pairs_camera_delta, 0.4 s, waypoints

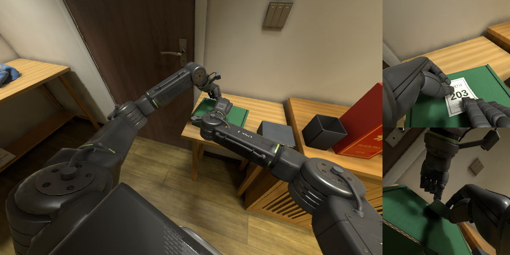R 134 -84 622, 28 7 96, 33 -94 -2, 0, tips 14 40 102, 13 49 104, 5 38 52, -9 36 47, -18 35 43. L 138 -122 661, 46 81 37, -36 55 -75, 0, tips 13 -30 105, 13 -48 106, 5 -36 62, -8 -34 55, -18 -33 50. Base. Camera 508, 0 -68 -73

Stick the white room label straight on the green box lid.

R: position x=-1 y=+6 z=+3 rotation rx=+0.0 ry=+0.0 rz=+0.0 grip=+1 thumb thumb_x=+1 thumb_y=+4 thumb_z=-2 index index_x=+1 index_y=-5 index_z=-1 middle middle_x=+0 middle_y=+0 middle_z=+0 ring ring_x=+0 ring_y=+0 ring_z=+0 little little_x=+0 little_y=+0 little_z=+0 | L: position x=+9 y=+19 z=+11 rotation rx=+0.1 ry=+0.1 rz=-0.1 thumb thumb_x=+0 thumb_y=+0 thumb_z=+0 index index_x=+0 index_y=+0 index_z=+0 middle middle_x=+0 middle_y=+0 middle_z=+0 ring ring_x=+0 ring_y=+0 ring_z=-1 little little_x=+1 little_y=+0 little_z=-1 | base forward=+0 left=+0 turn_left=+0.0
